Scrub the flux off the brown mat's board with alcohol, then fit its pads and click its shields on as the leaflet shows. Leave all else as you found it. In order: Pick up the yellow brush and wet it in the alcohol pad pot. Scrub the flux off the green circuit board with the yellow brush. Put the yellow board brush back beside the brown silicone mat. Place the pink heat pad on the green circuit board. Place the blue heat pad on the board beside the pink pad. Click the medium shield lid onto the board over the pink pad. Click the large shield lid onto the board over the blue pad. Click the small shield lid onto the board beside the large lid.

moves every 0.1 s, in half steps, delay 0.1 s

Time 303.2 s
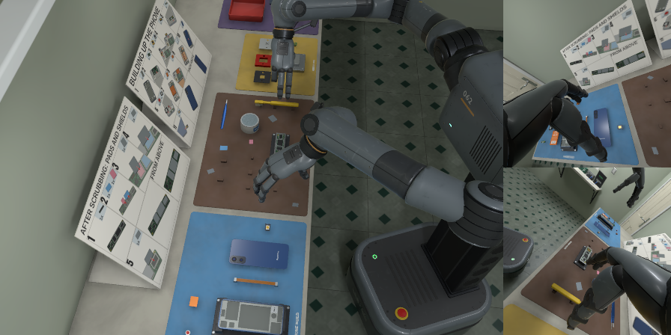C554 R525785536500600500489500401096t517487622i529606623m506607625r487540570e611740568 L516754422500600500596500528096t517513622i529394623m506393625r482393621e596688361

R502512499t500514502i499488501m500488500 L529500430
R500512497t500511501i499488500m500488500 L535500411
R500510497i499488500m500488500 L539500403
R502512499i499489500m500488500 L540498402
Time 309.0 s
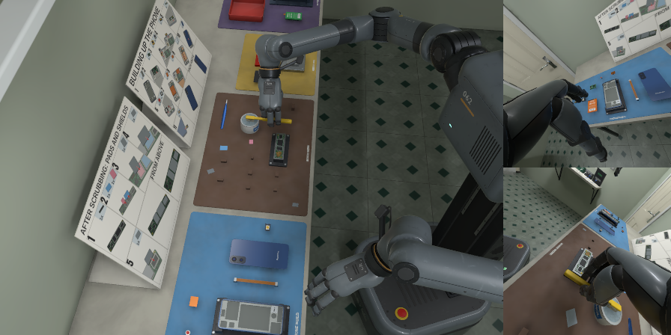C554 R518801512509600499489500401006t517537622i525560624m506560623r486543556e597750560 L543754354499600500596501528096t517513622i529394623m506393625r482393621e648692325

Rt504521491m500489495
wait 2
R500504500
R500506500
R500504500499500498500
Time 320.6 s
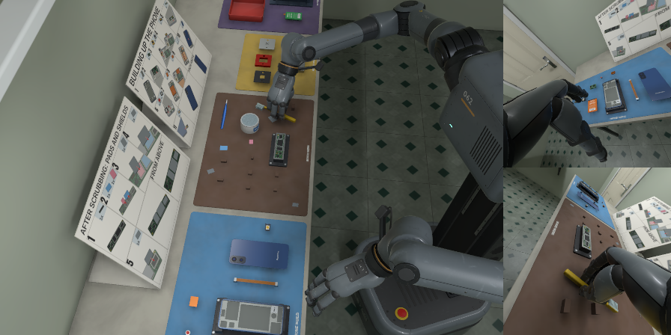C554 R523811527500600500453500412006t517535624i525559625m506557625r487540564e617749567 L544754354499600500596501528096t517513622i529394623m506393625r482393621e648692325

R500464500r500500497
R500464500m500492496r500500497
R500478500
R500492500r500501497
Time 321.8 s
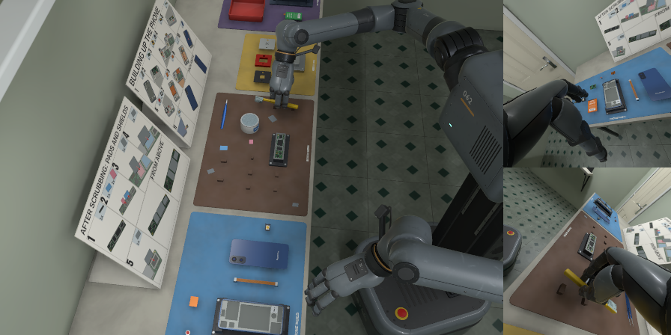C554 R524804533497600501479500402006t517535624i524558625m506557625r486542556e614747567 L543754354499600500596501528096t517513622i529394623m506393625r482393621e648692325

R502506520501474502500
R502514513501484502500
R501518504
R501518502502498499500t501511497i500494498m500494497
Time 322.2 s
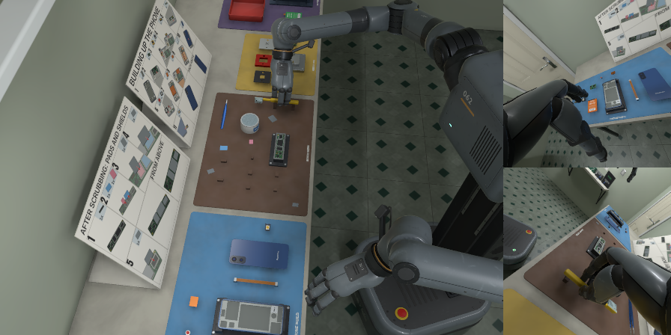C554 R525806537495600500495500400006t517535624i524558625m506557625r486542556e611747566 L543754354499600500596501528096t517513622i529394623m506393625r482393621e648692325

R500510500t500504499i500498499m500498499
Rt500499500i500501500m500501500
Rt500499500
Rt500499500i500502500m500502500
Rt500498500i500503500m500503500
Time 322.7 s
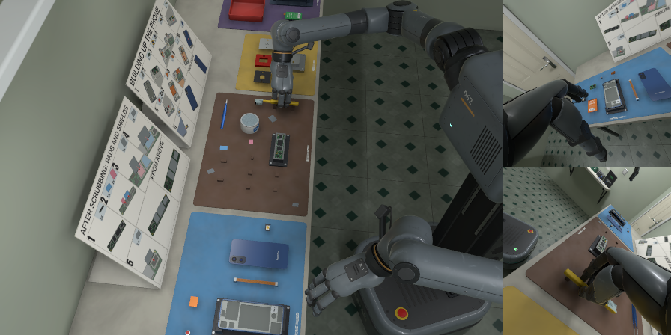C554 R525807537496600501496500400009t517533624i525559625m506558625r486542556e610748565 L544754354499600500596501528096t517513622i529394623m506393625r482393621e648692325

Rt500496500i501505500m500505500r500499502
Rt500497500r500499505
Rt500499500i500502500r500498506
Rr500499506
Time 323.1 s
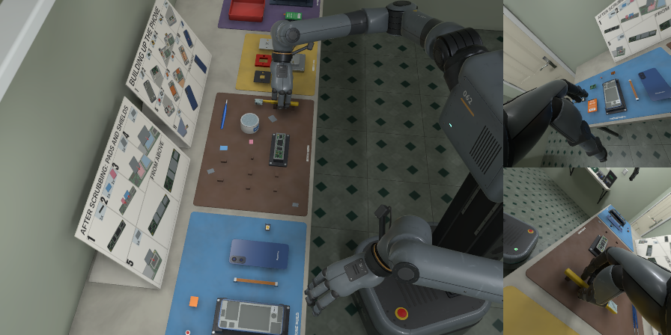C554 R525808537496600501496500400017t517529624i525564625m506562625r487541559e610748565 L543754354499600500596501528096t517513622i529394623m506393625r482393621e648692325

R500498500t500501500r500500505
R500488500499500498500i500499500r500500504
R500478500499500496500
R498474501501500494500
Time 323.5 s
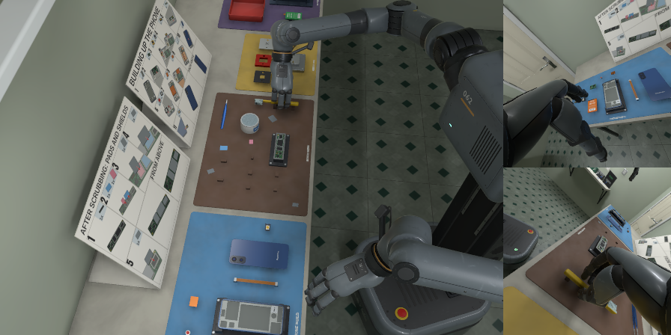C554 R525807537496600500496500400017t517530624i525564625m506563625r487540566e610748566 L543754354499600500596501528096t517513622i529394623m506393625r482393621e648692325

R498474501501500494500
R500484500
hold
hold
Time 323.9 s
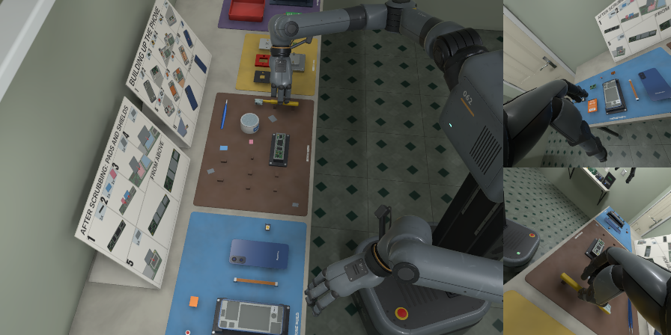C554 R525802537500600501496501400016t517530624i525563625m506563625r487540567e609746566 L543754354499600500596501528096t517513622i529394623m506393625r482393621e648692325

hold
hold
R501504509500504500500
R503506518500508500500
R504508519500510500500
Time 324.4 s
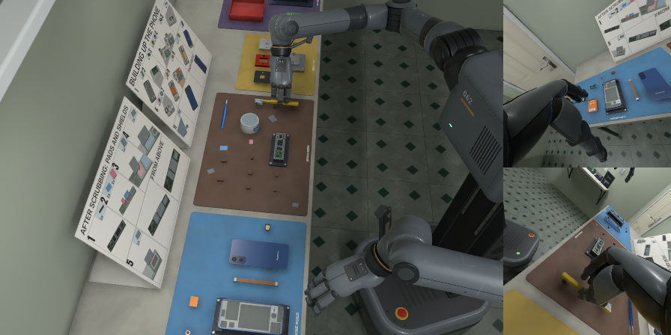C554 R525802538500600501494501400016t517530624i525563625m506563625r487540567e609746566 L543754354499600500596501528096t517513622i529394623m506393625r482393621e648692325

R503510515500508500500e511496505
R503512508e504498502
R501512502500502500500e502504499
R499506496e500500500
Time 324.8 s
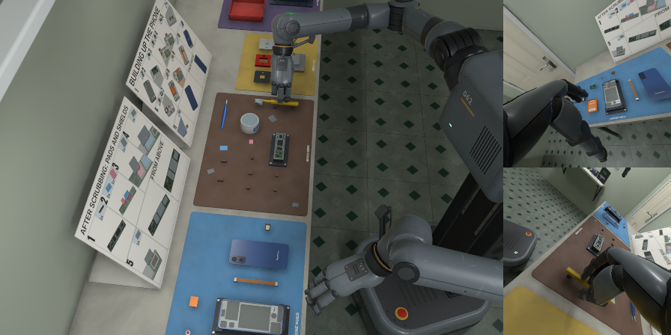C554 R525804541500600500489500401016t517530624i525563625m506563625r487540567e611746567 L543753354499600500596501528096t517513622i529394623m506393625r482393621e648692325

R499506496i500501500
R498506494i500502500
R498506494
R500504493i500504500
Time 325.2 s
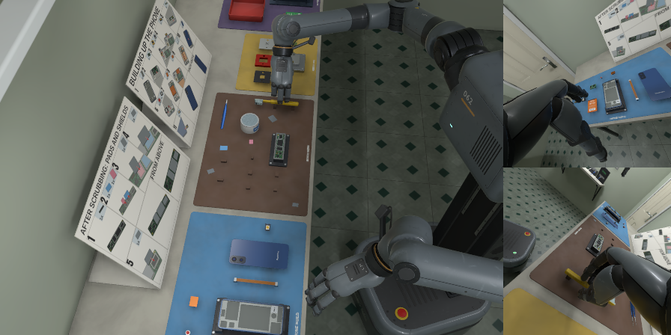C554 R525805540500600500489500401015t517530624i525560624m506562624r487540567e611746567 L544754354499600500596501528096t517513622i529394623m506393625r482393621e648692325

R500504493
R500504493i500504501
R500504493i500501501m500503501
R501504494i500499500
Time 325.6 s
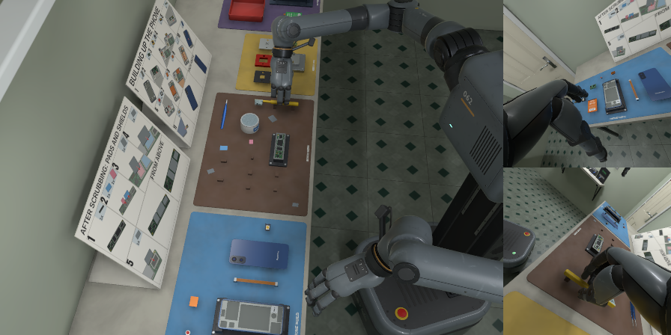C554 R525805538500600500489500401016t517530624i525565625m506561624r487540567e611746566 L544754354499600500596501528096t517513622i529394623m506393625r482393621e648692325

R499504496
R499504496m500501501
R500502493
R500502493
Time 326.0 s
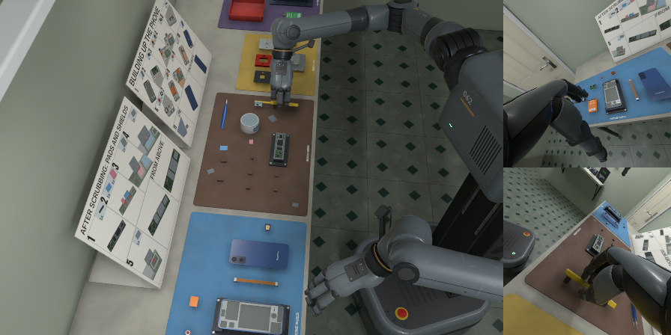C554 R525805537500600501489501401017t517530624i525563624m506565625r487540567e610746566 L543754354499600500596501528096t517513622i529394623m506393625r482393621e648692325

R500502493m500499499
R500500493
R500498493t500498499i500502500m500501499
R499486496t500495499i500505500m500504500
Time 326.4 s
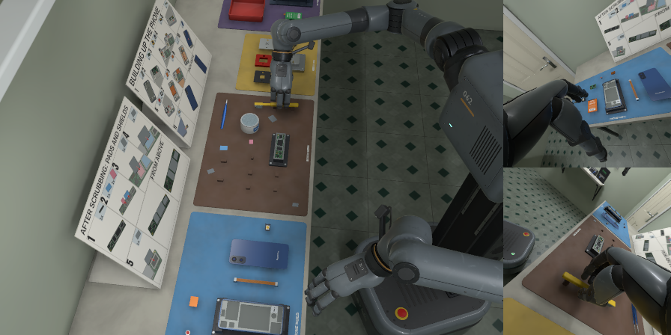C554 R525806535500600501489501401017t517530624i525564624m506564624r487540567e610747566 L543754354499600500596501528096t517513622i529394623m506393625r482393621e648692325

R500474500
R501468502t500497500
R500470500m500501500
R500482500
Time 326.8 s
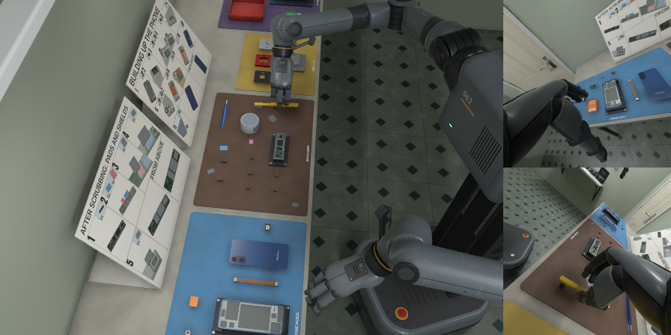C554 R525800535500600500489500401026t516526623i525568624m506568624r487540567e611745567 L543754354499600500596501528096t517513622i529394623m506393625r482393621e648692325

hold
hold
R500500500
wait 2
R500512497500494500500
R499524496500488500500t501506499i500498500m500497499r500500499
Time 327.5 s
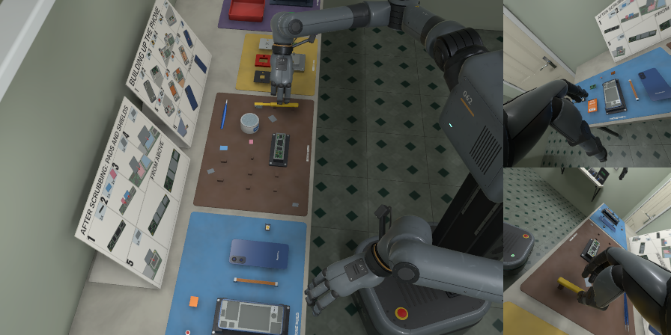C554 R525799535500600501489501401026t516525623i525568624m506568624r487540567e611744567 L543754354499600500596501528096t517513622i529394623m506393625r482393621e648692325

R498530497500488500500t500502500m500498500r500500501
R497532500500492500500t501504500m500498500r500501500
R500530500t501511498i500495499m500495499r500500498
R502524499t500501500i500499500m500499500r500500499
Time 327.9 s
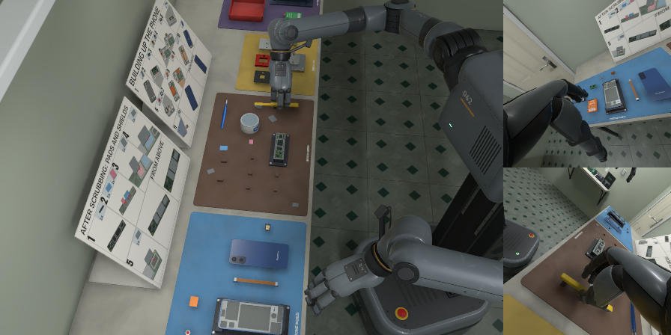C554 R524805535500600500496500400021t517529623i525567624m506566624r487540567e608747565 L543754354499600500596501528096t517513622i529394623m506393625r482393621e648692325

R502514499t500505499i500496499m500497499r500500499
Rt499494502i500501501m500502501r500500502
hold
Rt500499501i500500501m500499501r500500501
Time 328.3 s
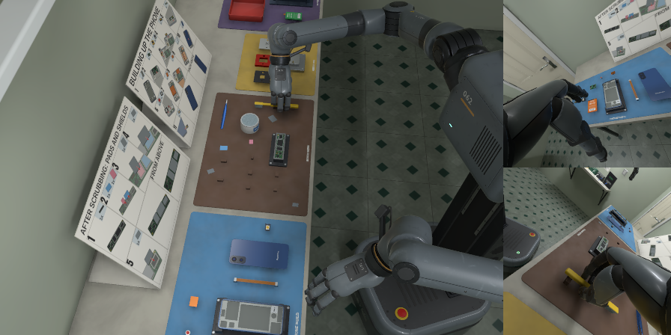C554 R524808535500600500496500400014t517533623i525563624m506563624r487540566e608748565 L543754354499600500596501528096t517513622i529394623m506393625r482393621e648692325

Rt500505500i500495500m500496500
Rt500506500i499494500m500495500
Rt500506500i499494500m500495500
Rt500501500i500499500m500495500
